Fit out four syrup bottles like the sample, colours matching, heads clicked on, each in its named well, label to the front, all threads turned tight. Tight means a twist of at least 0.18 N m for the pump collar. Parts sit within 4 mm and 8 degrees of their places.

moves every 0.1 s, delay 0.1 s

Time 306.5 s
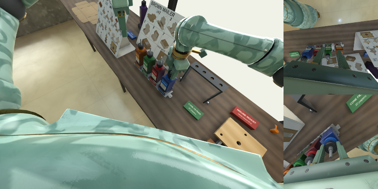C564 R538601327501600500507500400037e598545289 L480560352501600501471500596040e416524322

R500500500500552501500e500491501
R499500500500551500500
R499500500500551500500
R500500500500551500500
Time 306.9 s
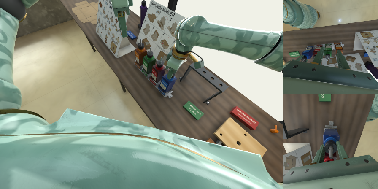C564 R538601328501600499434500425037e598540289 L480560352501600501471500596040e416524322

R500500500500552500500
R500500500500552500500
R500500500500551500500
R500500500500552500500
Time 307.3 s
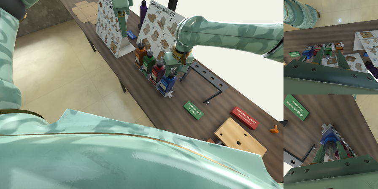C564 R538601327500600499400500495037e598534290 L480560352502600501471500596040e417524322

R500500500500552500500
R500500500500552500500e497489501
R500500500500552500500
R500500500500552500500
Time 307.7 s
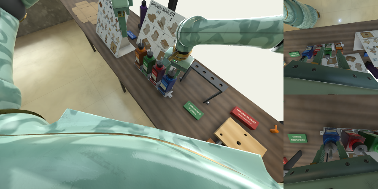C564 R538601327500600499427501568037e597528290 L480560352502600501471500596040e417524322

R500500500500552500500
R500500500500540500500
R500500500500518500500
R500500500500504500500
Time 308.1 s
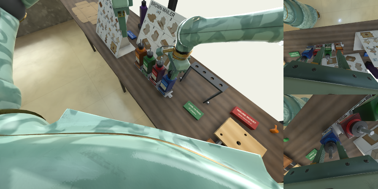C564 R538602327499600499484501599037e595522291 L480560352502600501471500596040e417524322

hold
hold
R500500500500500500511
hold
hold
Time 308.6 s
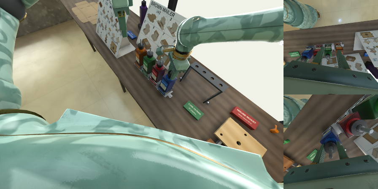C564 R538602327499600499485501599037e595522291 L480560352502600501471500596040e417524322

R500500499
R500499499500487500500
R500499499500466499500
R500500500500452499500
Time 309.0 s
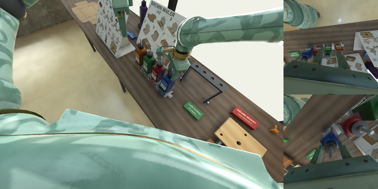C564 R538602327499600499477501597048e595522290 L480560352502600501471500596040e417524322

R500500500500448500500
R500499499500448500500
R500499499500448500500
R500500499500447500500
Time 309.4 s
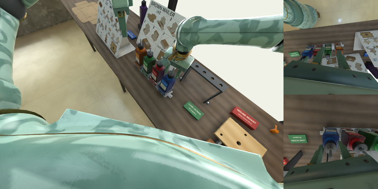C564 R538601327500600499416501554048e597528290 L480560352502600501471500596040e417524322

R500500500500447500500
R500500500500448500500
R500500500500448500500e503517498
R500500499500448500500
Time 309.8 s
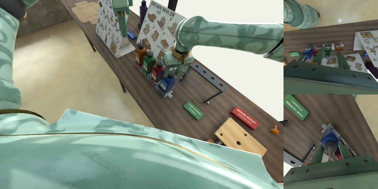C564 R538602327500600499403500476048e598534290 L480560352502600501471500596040e417524322

R500500499500448500500
R500499500500459500500
R500499500501481500500
R500500499501496500500
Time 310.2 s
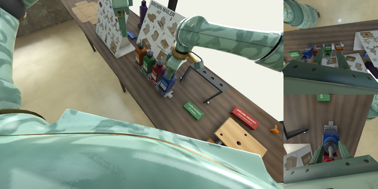C564 R538601327500600499444499417048e599541289 L480560352502600501471500596040e417524322

hold
hold
hold
R500499500500500500486
hold
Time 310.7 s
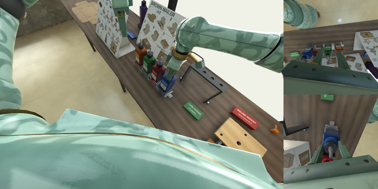C564 R538602327500600500447500415048e599541289 L480560352502600501471500596040e417524322

hold
hold
R499499499500503500500
R499499499500521500495
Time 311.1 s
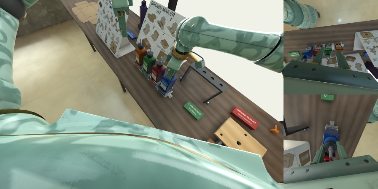C564 R538601327500600500447500415037e599541289 L480560352502600501471500596040e417524322

R499500499500540500500
R500500500500548500500
R500500500500550500500
R499500500500550500500
